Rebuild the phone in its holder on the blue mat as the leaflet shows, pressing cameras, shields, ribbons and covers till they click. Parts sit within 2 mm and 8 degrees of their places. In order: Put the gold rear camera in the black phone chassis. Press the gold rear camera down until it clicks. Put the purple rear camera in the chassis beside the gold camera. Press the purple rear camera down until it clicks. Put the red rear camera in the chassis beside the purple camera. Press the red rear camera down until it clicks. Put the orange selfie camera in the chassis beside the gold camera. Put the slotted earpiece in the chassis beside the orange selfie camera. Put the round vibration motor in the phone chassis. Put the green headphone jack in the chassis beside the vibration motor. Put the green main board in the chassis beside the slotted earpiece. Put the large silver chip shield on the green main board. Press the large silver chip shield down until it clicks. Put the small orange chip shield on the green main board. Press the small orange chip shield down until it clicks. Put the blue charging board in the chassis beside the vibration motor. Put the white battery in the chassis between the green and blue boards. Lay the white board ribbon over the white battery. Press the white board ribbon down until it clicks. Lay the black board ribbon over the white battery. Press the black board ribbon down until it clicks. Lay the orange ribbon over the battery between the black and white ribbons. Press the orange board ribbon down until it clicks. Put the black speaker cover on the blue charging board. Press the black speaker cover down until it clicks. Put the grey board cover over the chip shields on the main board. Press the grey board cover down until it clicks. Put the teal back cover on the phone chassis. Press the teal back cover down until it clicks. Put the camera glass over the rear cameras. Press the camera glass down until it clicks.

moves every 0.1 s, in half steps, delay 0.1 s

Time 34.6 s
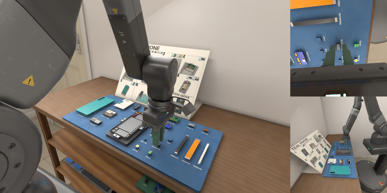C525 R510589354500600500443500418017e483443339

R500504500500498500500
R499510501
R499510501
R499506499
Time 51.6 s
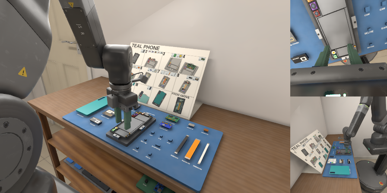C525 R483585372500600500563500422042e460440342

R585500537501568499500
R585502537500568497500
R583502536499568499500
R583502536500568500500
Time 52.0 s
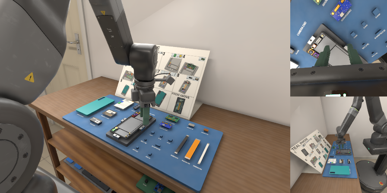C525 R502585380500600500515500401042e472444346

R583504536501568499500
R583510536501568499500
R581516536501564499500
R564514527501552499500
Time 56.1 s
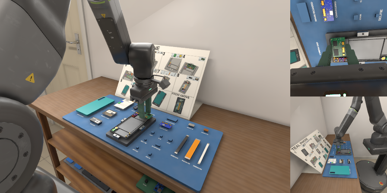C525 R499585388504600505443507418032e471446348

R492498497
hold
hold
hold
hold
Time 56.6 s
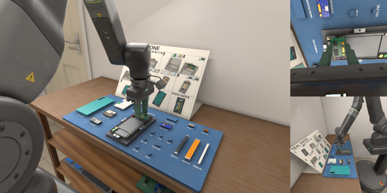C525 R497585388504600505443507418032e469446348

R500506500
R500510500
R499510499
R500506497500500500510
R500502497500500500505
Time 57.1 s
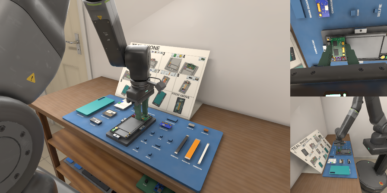C525 R497587388504600505443507418032e469447350

hold
hold
hold
hold
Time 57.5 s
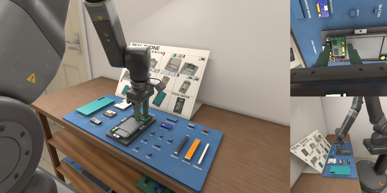C525 R497587388504600505443507418042e469447350

hold
hold
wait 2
R501500499
hold
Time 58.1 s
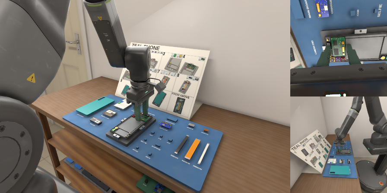C525 R497587388504600505443507418037e469447350

R500500497
hold
hold
R500490497
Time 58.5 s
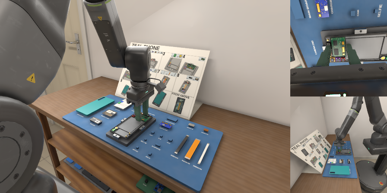C525 R497587388504600505443507418037e469447350

R503480497500500500486
R520482494
R542492492
R565496489499500501500
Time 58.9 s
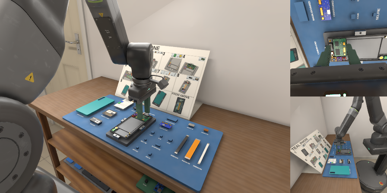C525 R500585387504600505444507418037e470446348

R579498486497500503500
R586500485497500503500
R586502485
R586506485497500500500
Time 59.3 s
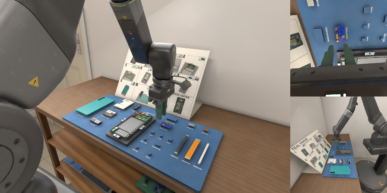C525 R518585385502600504443504418023e480448347

R586508485496500501500
R586512485496500501500
R582514486
R565512489499500501500
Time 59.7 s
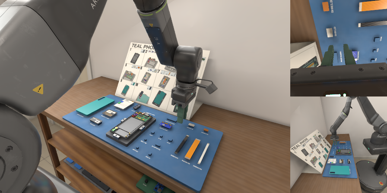C525 R537587382501600501444501417023e493453346

R542508492
R521504496499500499500
R506500497
hold
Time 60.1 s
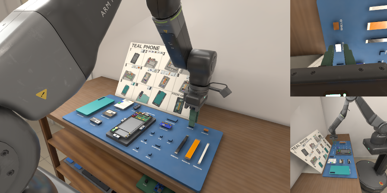C525 R545589380500600500444500417023e500457346

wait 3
R497498500
hold
R497498500
hold
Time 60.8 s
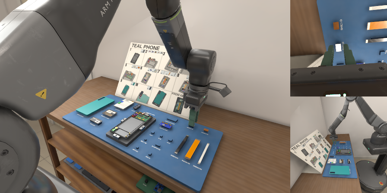C525 R545589380500600500443500418023e500457346

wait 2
R499506501
R499512501
R497512500
R499508499
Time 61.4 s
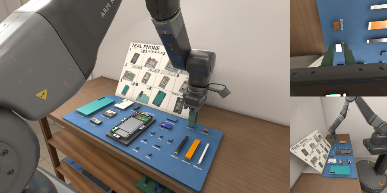C525 R545590381500600500443500418023e500458347

hold
hold
R499498499500500500486
hold
hold
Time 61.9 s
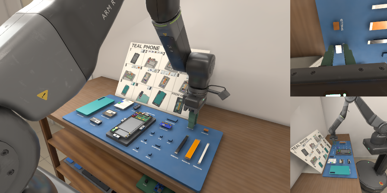C525 R545592381500600500443500417023e500459347

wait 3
R499498499500500500495
hold
hold
R499490499
R494480500
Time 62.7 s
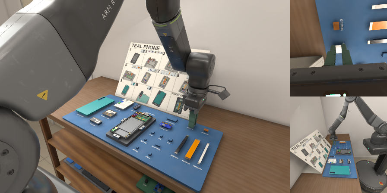C525 R545592381500600500443500417013e500459347

R477480503
R458486508
R433486513
R417484515
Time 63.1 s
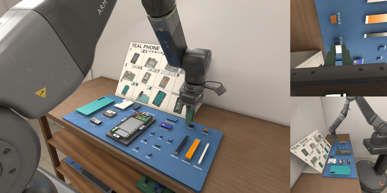C525 R540588382500600500443500418013e496455347

R411486515
R411490515
R411494515
R412496517
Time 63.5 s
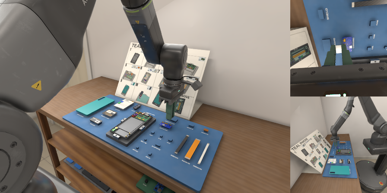C525 R522586385501600500443500417013e485450348

R412498517
R414502515
R432502511
R455500508
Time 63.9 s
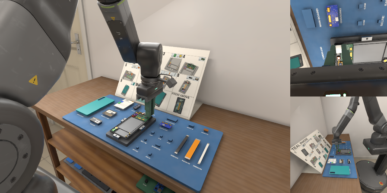C525 R502585389501600500443500417013e473448350

R477500503
hold
hold
hold
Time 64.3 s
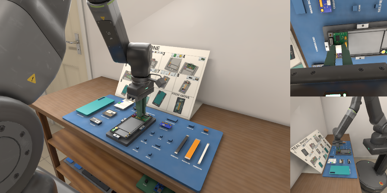C525 R496586391500600500443500417013e469448351

hold
R499498499
R499500499
R499502499500502500500
R500506497
R501506499
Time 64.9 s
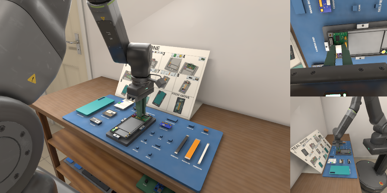C525 R496586391500600500443500418013e469448351

R501504499500500500510
R499500499500500500505
hold
hold
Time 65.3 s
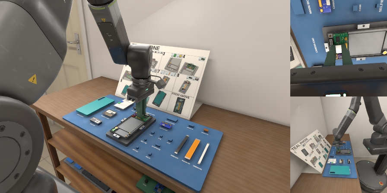C525 R496587391500600500443500418013e469449352

hold
hold
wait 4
R501500496
hold
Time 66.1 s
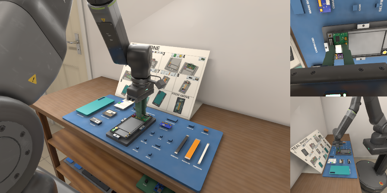C525 R496587391500600500443500418018e469449352

hold
hold
R499494499
R499488499500500500481
hold
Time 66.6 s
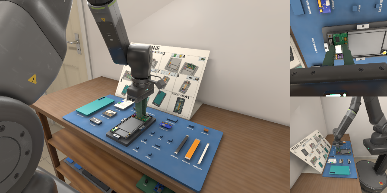C525 R496587390500600500443500418018e469448351

hold
hold
hold
hold
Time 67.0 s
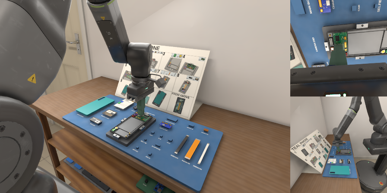C525 R496586391500600500443500418000e469448351

hold
R500502500
R500506500
R500512497
R500516497
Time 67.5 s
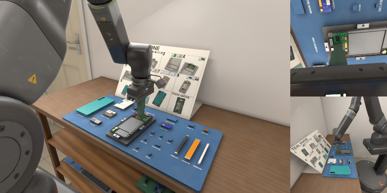C525 R496587391500600500443500418000e469448351

R500516497
hold
R500514497500500500500
hold
R500512497
R500502497
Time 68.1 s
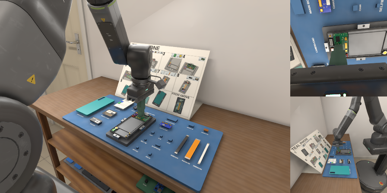C525 R496587391500600500443500418000e469449352

R503490497500500500521
R520486492
R541490485
R565494478
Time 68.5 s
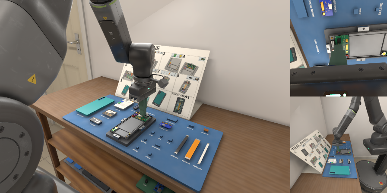C525 R499586390500600500443500418000e470448350

R582496475
R589496473
R589498473
R588502472
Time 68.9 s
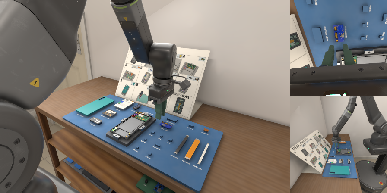C525 R517585385500600500443500418021e481449348

R586504473
R588506475
R588508472
R588512472
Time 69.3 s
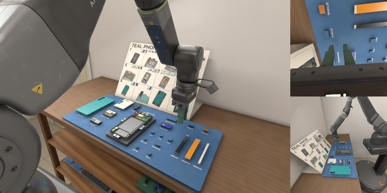C525 R537586379500600500443500418021e493452345

R585510475
R565508480
R542506486
R521504493499498499500
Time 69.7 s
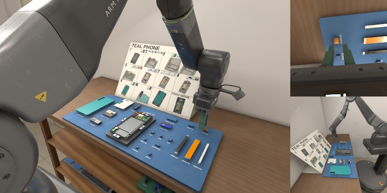C525 R553589374500600500443500418021e504457343

hold
hold
hold
hold
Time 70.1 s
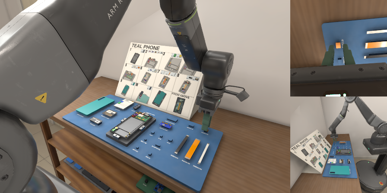C525 R555589374500600500444500417021e506458342

hold
R497498500
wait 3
R497504500
R496510501
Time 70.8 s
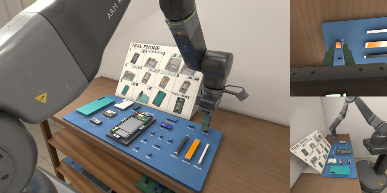C525 R555589374500600500444500417021e506458343

R496512501
R497508500
hold
R499500499
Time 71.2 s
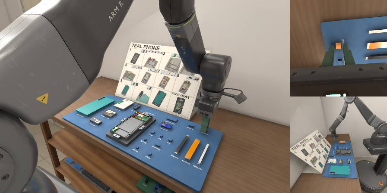C525 R554592374500600500444500417021e506460344

R499498499500500500488
hold
hold
hold
R499500499500500500496
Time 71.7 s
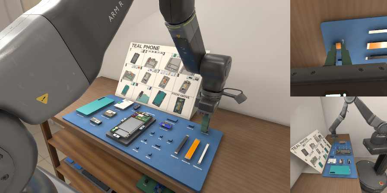C525 R554591374500600500444500417011e506460344

hold
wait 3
R499488499
R494480500
R476480504
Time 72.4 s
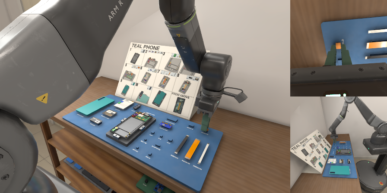C525 R554590374500600500444500417011e506459343

R452486511
R425486518
R405486524
R398486525
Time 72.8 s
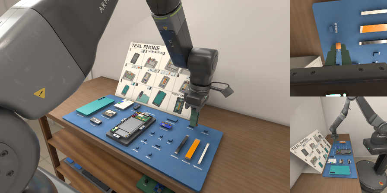C525 R542587377500600499444500417011e499455344

R400488524501500501500
R401492525
R400496524
R400500524
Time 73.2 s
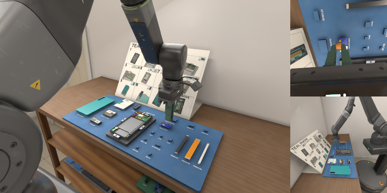C525 R520585383500600500444500417011e486449346

R404502522
R424500517
R448500513
R473500504
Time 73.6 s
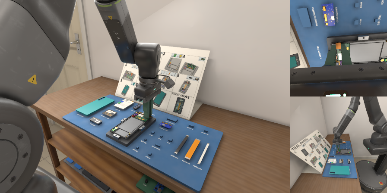C525 R501585388500600500444500417011e473448349

hold
hold
hold
hold
hold
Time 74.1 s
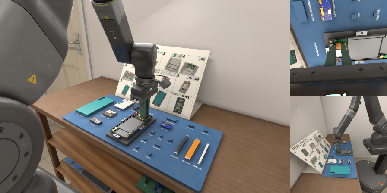C525 R499586388500600500444500417011e471447350

hold
R501500499
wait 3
R499502499500502500500
R499504499
R499506499
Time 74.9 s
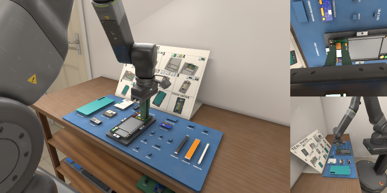C525 R500586388500600500443500418011e472448350

R499504499500500500510
R499502499500500500505
hold
hold
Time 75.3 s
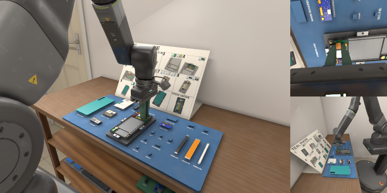C525 R499587388500600500443500418011e472448351

R501500499
hold
hold
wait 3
R499494499
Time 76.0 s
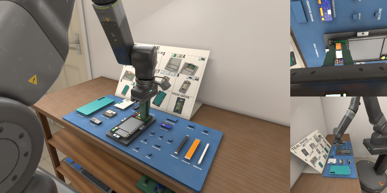C525 R500587388500600500443500418016e472449351

R500488497501500499484
R504490493
R507496493500500500500
R507498496
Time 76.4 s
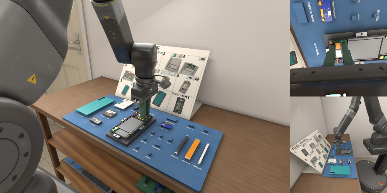C525 R500586388500600500443500418006e472447349

hold
hold
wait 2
R500500497
R500502497
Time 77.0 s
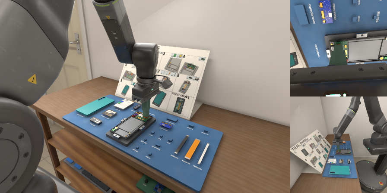C525 R501586388500600500443500418000e472447349

R499506499
R499514499
R499518499
R500516497
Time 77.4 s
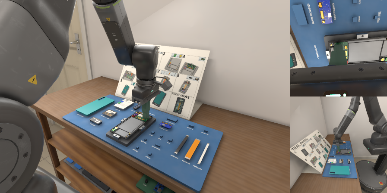C525 R501587387500600500443500418000e472448350

hold
hold
R500502497
R507490496500500500534
R540488483500500500500
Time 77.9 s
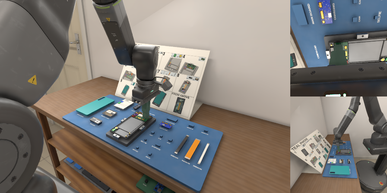C525 R501587387500600500443500418000e473448350

R576492469
R588510466
R576520469
R544516482
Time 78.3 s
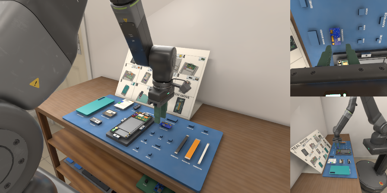C525 R516588382500600500443500418034e481449348

R513504493
hold
hold
hold
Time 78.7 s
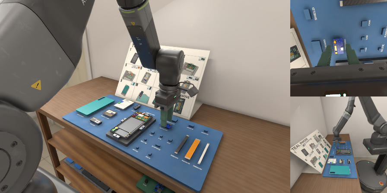C525 R520589380500600500443500418034e485451348

R499500499500498500500
R499502499
R499508499
R499512501
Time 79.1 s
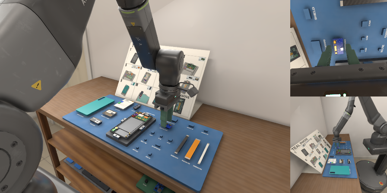C525 R520589380500600500444500417034e485451348

R499510501
R499506499
hold
hold
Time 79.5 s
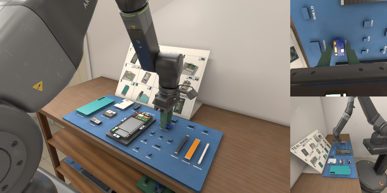C525 R520592381500600500444500417034e486452349

R499498499500500500486
hold
hold
hold
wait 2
